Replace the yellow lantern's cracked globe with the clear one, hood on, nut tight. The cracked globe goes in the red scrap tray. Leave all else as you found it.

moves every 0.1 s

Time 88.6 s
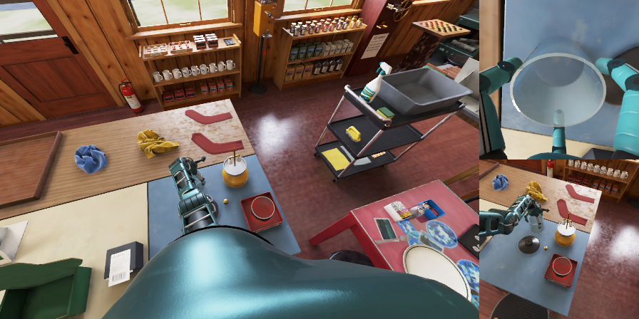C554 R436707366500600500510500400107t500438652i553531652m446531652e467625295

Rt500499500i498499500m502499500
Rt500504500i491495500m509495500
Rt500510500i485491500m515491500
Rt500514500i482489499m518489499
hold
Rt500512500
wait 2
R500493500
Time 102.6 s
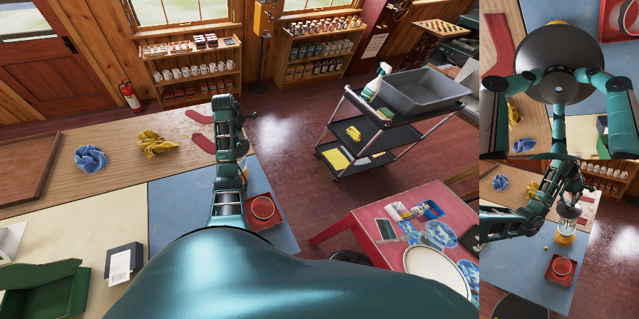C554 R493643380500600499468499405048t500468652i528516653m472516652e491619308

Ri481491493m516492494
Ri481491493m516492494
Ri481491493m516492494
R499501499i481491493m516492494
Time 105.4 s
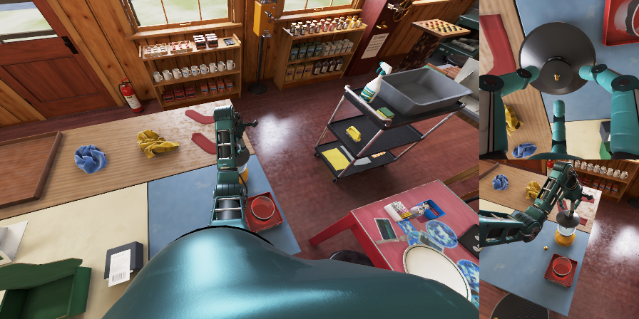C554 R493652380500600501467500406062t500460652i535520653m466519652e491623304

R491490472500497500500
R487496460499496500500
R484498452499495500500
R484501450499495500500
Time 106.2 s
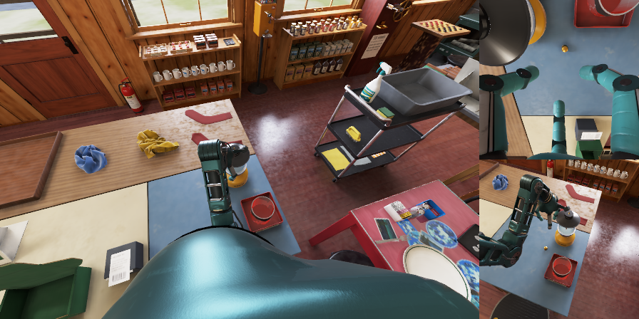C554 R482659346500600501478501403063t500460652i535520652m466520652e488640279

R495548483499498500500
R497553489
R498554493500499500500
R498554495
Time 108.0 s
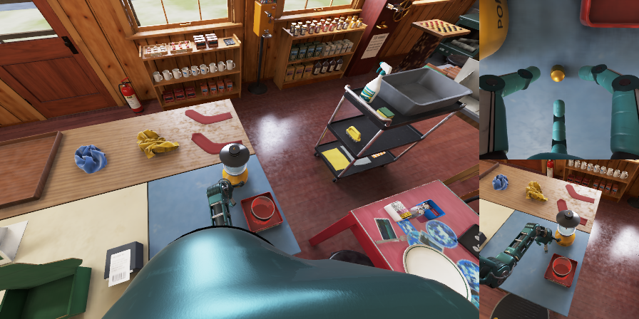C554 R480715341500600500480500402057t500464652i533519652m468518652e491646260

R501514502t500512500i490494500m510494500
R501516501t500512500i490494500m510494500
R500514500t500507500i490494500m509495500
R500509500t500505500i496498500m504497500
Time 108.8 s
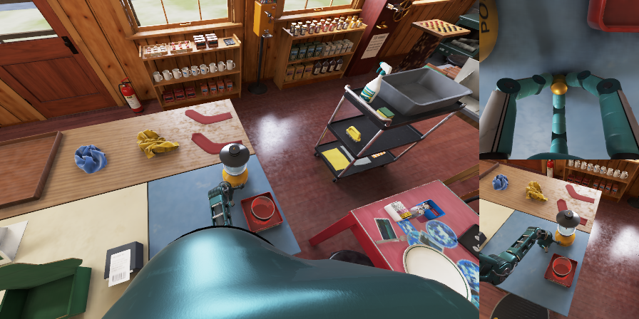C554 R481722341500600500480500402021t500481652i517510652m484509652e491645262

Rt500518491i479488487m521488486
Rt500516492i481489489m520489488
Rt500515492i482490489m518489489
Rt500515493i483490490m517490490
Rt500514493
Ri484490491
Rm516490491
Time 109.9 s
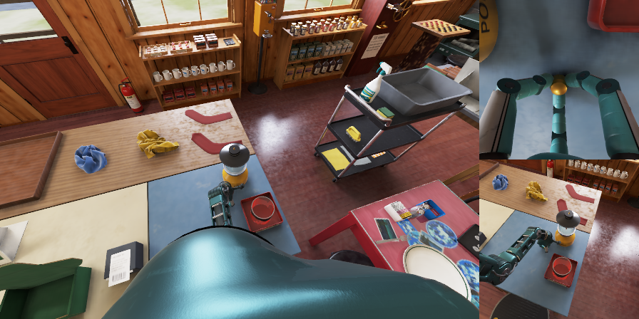C554 R481722341500600500480500402019t500482652i516509651m485509651e491645262

R500485500
R500474500i485490491m515490491
R500463500
R500454500
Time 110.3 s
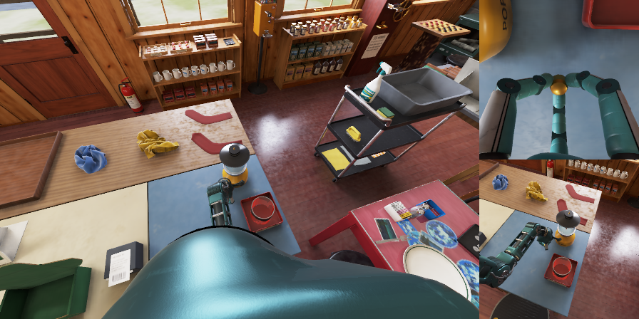C554 R481711341500600500480500402019t500482652i516509651m485509651e491646260

R500449501
R501446503
R502445506
R502446508
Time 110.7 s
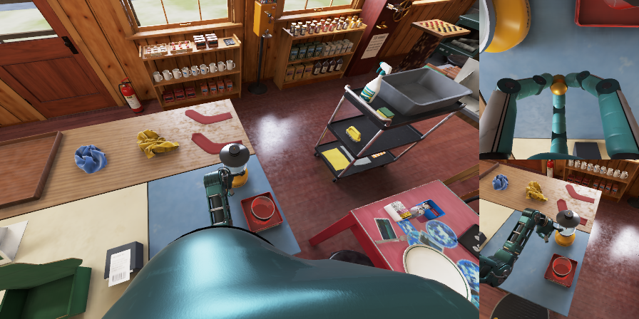C554 R481689343500600501480501402019t500482652i516509651m485509651e491645262

R503446510499501500500
R504447513i485490491m515490491
R505448516499501500500i485490491m515490491
R507452523i485490491m515490491
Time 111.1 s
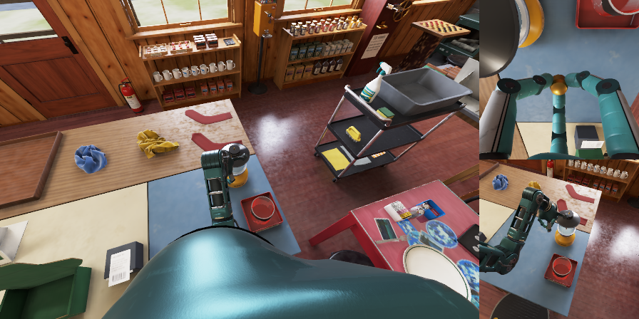C554 R483666348500600500478500402019t500482652i516509651m485509651e489642274

R509457530i485490491m515490491
R511466537500499500500i485490491m515490491
R513474542i485490491m515489491
R513483542500498500500i485490491m515489491
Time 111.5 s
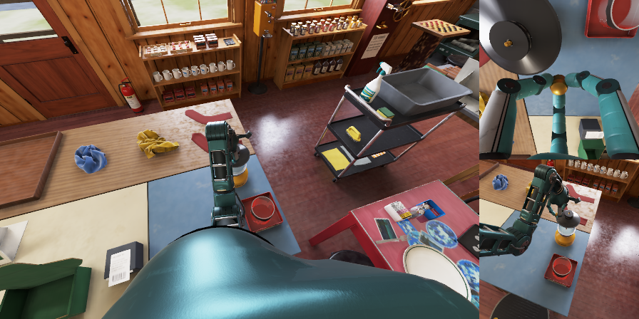C554 R487650363500600500479500402019t500482652i516509651m485509651e489632293

R512489539i485490491m515489491
R510494533501498500500i485490491m515489491
R508497527501498500500i485490491m515489491
R506500520i485489491m515489491
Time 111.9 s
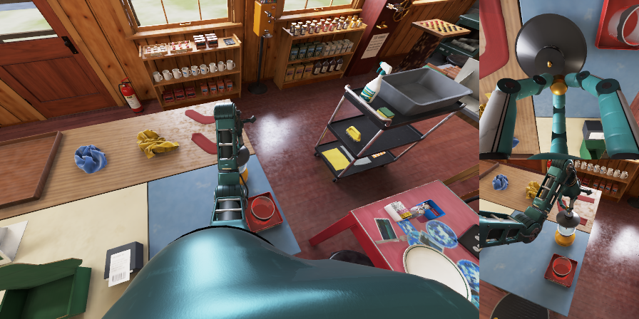C554 R492647378500600499482499402019t500482652i516509651m485509651e492623304

R504500513i486489491m515489491
R502500506i486489491m515489491
Ri486489491m515489491
R500500500i486489491m515489491
Ri486489491m514489491
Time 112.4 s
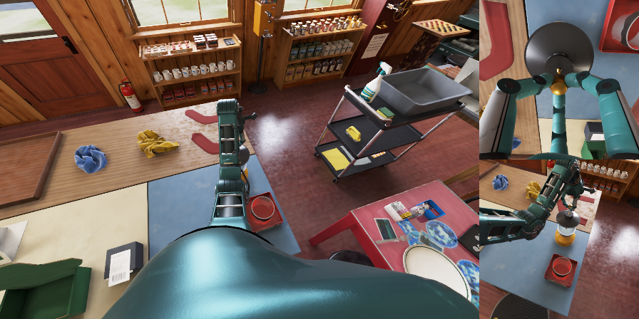C554 R493647381500600500482500402019t500482652i516509651m485509651e492621306

R500501500500499500500i486489491m514489491
R500507500i486489491m514489491
R500513500500499500500i486489491m515489491
R500514499500499500500i486489491m515489491
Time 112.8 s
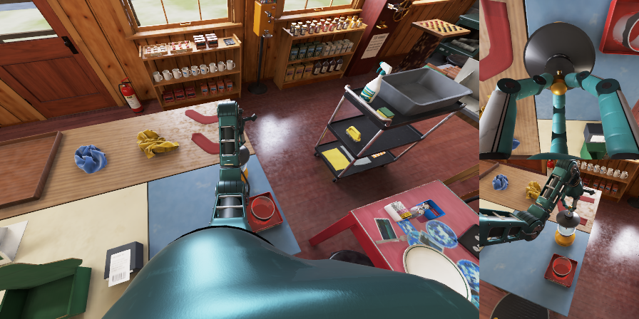C554 R493650381500600500483500401019t500482652i516509651m485509651e492622305

R500513499i486489491m514489491
R500510500501499500500i486489491m514489491
R500508500i486489491m514489491
R500506500i486489491m514489491
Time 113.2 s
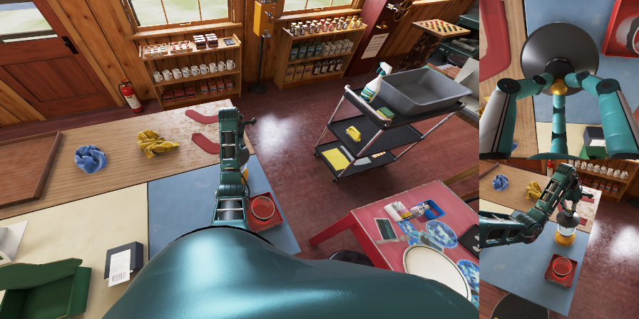C554 R493655381500600500485500401019t500482652i516509651m485509651e493624303

R500505500i486489491m514489491
R500503500i486489491m514488491
Ri486489491m514488491
Ri485488491m515488491
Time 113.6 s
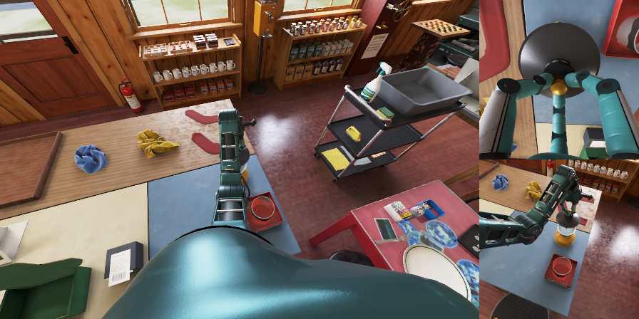C554 R493656381500600500485500401019t500482652i516509651m485509651e493624303

Ri485488491m515488491
R500500500500502500500i485488491m515488491
R500500501500511500500i486488491m515488491
R500500501500523500500i486488491m515488491
R500500500499538500500t500514493i486488491m515488491
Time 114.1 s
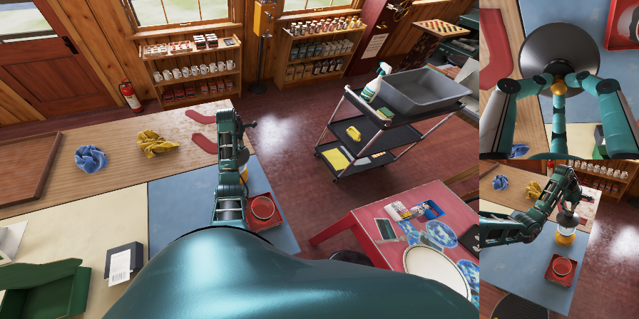C554 R493656381500600500468500405019t500482652i516509651m485509651e491624303

R500500500499549500500i486488491m514488491
R499500500500554499500i486488492m514488491
R499500500500556499500i486488491m514488491
R499500500500556500500i486488491m514488491
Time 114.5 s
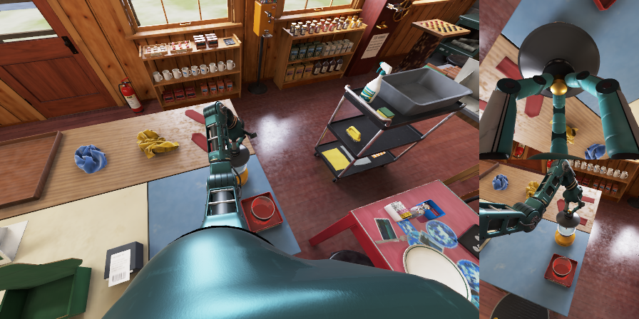C554 R493656381500600500416500446019t500482652i516509651m485509651e486616310

R500500500500554500500i486488491m514488491
R500500500500548500500i486488491m514488491
R500500501500542500500i486488491m514487491
R500500500499535500500i486488491m514487491
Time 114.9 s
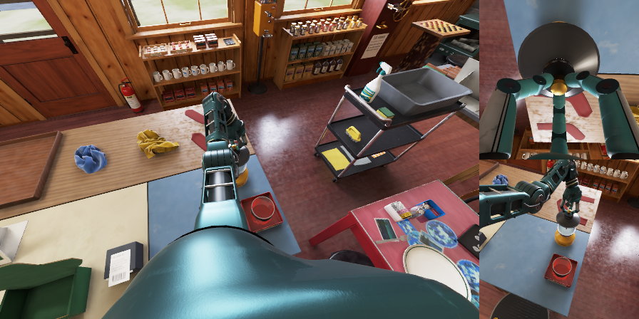C554 R493656381500600501404500526019t500482652i516509651m485509651e485600320

R500500500499520500500i486488491m514487491
R500500500500507500500i486488491m514487491
Ri486488491m514487491
Ri486488491m514487491
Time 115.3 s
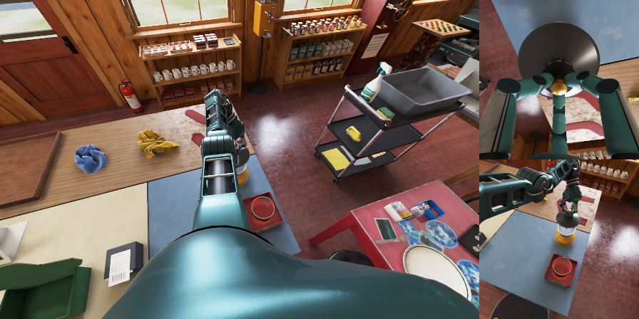C554 R493656381500600500410500544019t500482652i516509651m485509651e485593323

Rt500510495i490491494m510491494
Rt500503499i497497499m503497499
R500499500500497500500t500499500i501500500m499500500
R500499500500488500500t500499500i501501500m499501500
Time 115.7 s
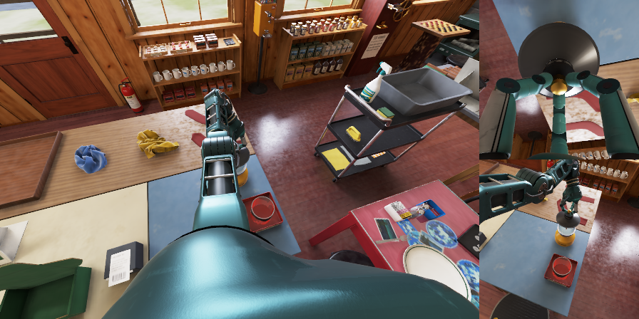C554 R493656381500600500408500540022t500480652i517510652m483510652e485594323

R500499500500476500500t500498500i501501500m499501500
R500500500500461500500t500498499i502501499m498501499
R500500500500450500500t500498499
R500500499500445500500m498501500
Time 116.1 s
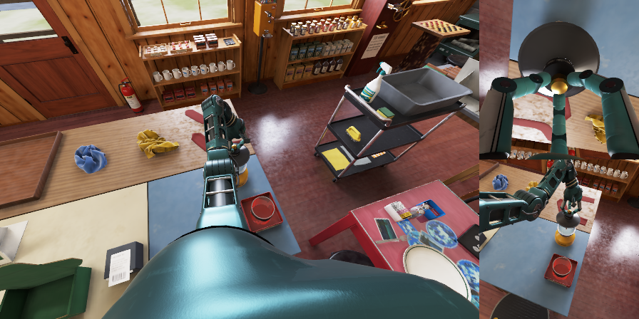C554 R493656381499600500402499479027t500478651i519511651m482510651e485609315

R500500499500444500500
R501500499500444500500t500499501i501501501m498501501
R501500499501445500500t500499501m498501501
R501500500501445500500t500498501i502501501
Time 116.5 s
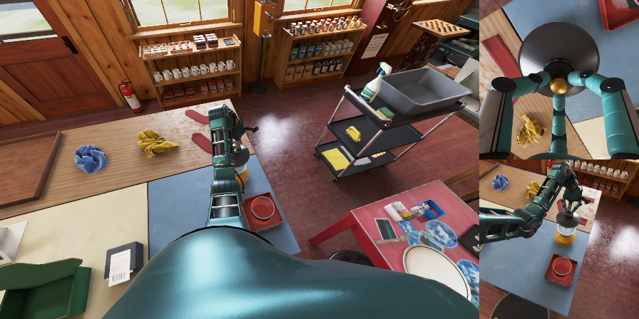C554 R493656381500600500450500413030t500476652i520512652m480512652e489621306

R501500500501450500500m498501500
R500500500501470500500
R500501500500490500500
R500500500
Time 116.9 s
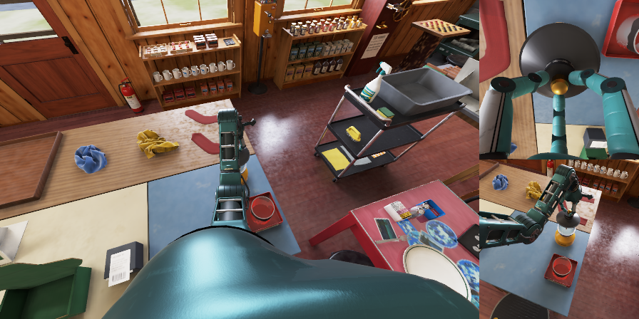C554 R493656381500600500485500401032t500475652i521512652m479512652e492624303

hold
Rt500503500i498499500m502499500
Rt500505500i497498500m503498500
R501501500t500505500m503498500
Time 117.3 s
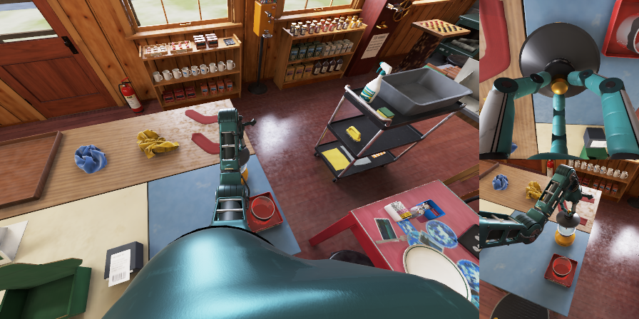C554 R493656381500600500485500401027t500479652i519511652m480511652e493624303

R500502500500501500500t500504500i497498500m504498500
R500501500500503500500t500501500i500500501m501500500
R499501500500512500500t500507497i492495496m508495496
R499500500500524500500t500512494i486492492m514492492
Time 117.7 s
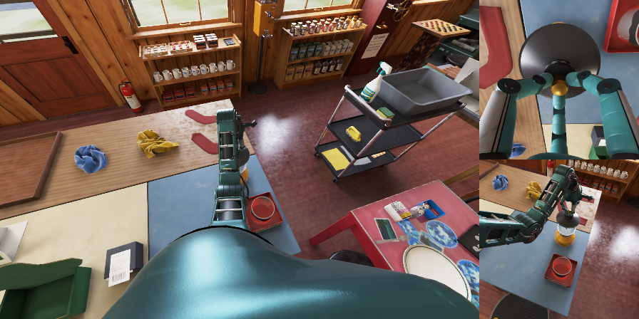C554 R493657381500600500472500404021t500482652i517510652m484509651e492624303

R499500499500538500500t500509496i489494494m510494495
R499500499500550500500t500510496i488493494m512493494
R499499500499555500500t500512494i485491492m515491492
R499499500499556500500t500515493i482490490m518490490
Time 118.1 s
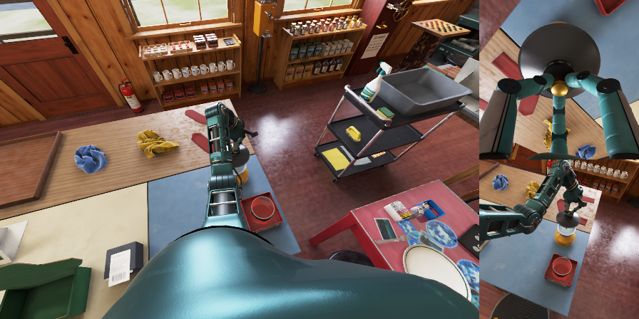C554 R493657381499600500415499447019t500483651i516509651m484509651e487619308

R498499500500556499500t500516491i480488488m520488488
R498499500500554499500t500517491
R499499501500548499500t500516492
R499499501500542500500
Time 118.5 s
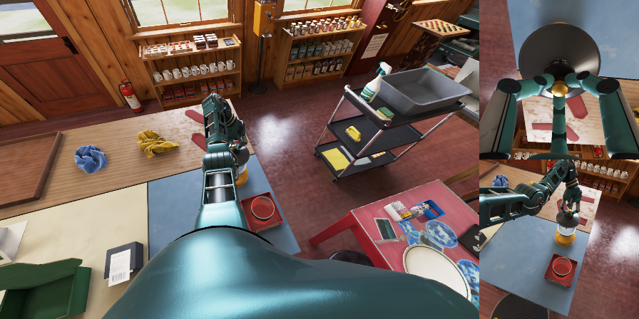C554 R493657381500600501402500520019t500483651i516509651m484509651e484604318

R499499501500535500500
R499498501499520500500
hold
hold
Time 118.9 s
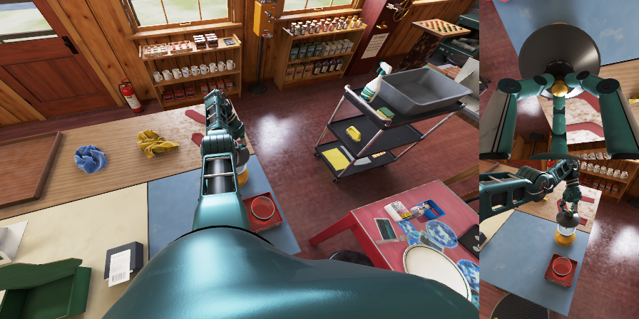C554 R493657381501600500410501543019t500483651i516509651m484509651e485593324

hold
Rt500510495i487493493m513492493
R499498501501498501500t500502499i497498499m503498499
R499498501501489501500t500499500i501500500m499500500
R499498501500477500500t500499500i501501500m499501500
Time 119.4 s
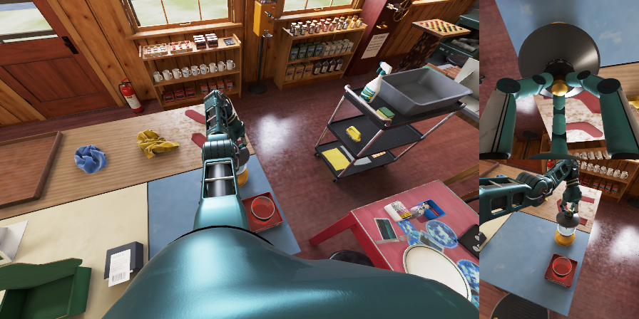C554 R493656381500600500406500533023t500481652i517510652m483510651e485596322

R499498501500462500500t500499499i501501499m498501499
R499499500500451500500t500499499i501501499
R500500499500445500500t500499499i501501499
R500500499500444500500
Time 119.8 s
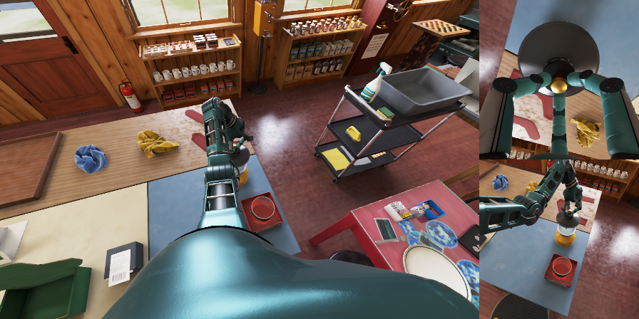C554 R493656382499600500408499461027t500478651i519511651m482511650e485613313

R501500499500445500500
R501501499500445500500
R501501499501445500500t500499500
R501500500501449500500t500498501i501501501m498501501
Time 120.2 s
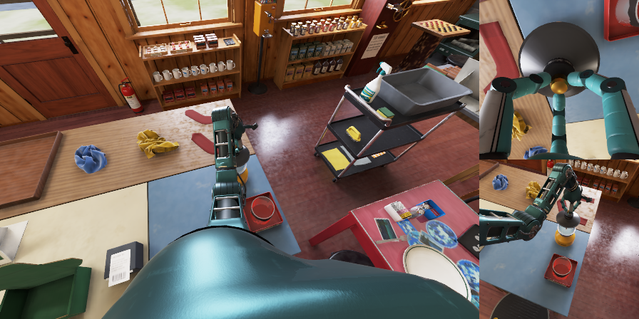C554 R493656381500600500466500406027t500478651i519511651m481511651e490623304

R501500500501468500500t500497501
R501500500500488500500i502501502m497501502
hold
hold
